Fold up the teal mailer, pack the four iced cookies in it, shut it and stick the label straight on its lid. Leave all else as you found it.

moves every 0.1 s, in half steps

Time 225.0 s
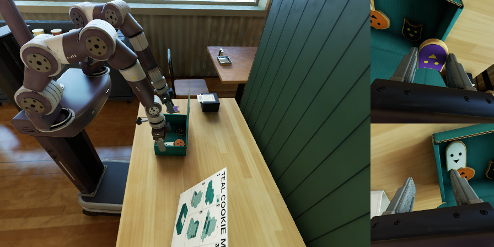C544 R480661388514599499502500600065e439543385 L485658449533594503486501599052e433544455

L476586454501524506500
L482594481498512502500
L485594497
L488578502
L492556501
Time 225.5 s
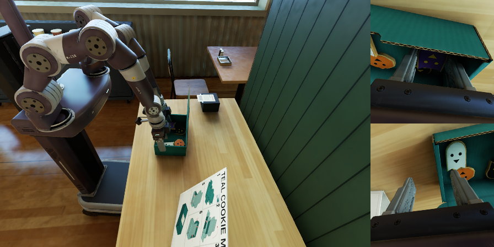C544 R480661388514599500502500600065e439543384 L480681440529596500502500600052e434565451

L494532501
L496512501
hold
hold
hold
hold
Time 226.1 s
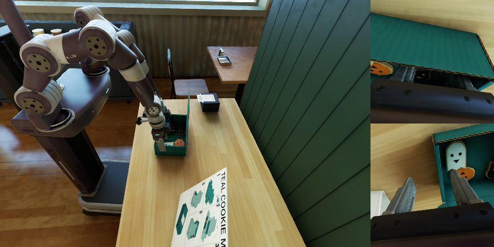C544 R480661388514599500502500600065e440543384 L480686440530595499502500600052e433569451

hold
R500498502
hold
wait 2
L498498500500500500500
hold
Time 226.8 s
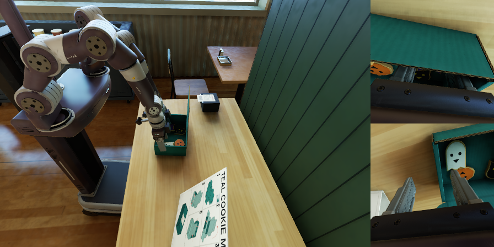C544 R480661388514599500502500600065e440543385 L480686440530595499502500600052e433569451

hold
hold
R521472490505478495500 L498498500500500500509
R543448480512452488500 L500496500
R554434472515438483500 L502478500500500502500
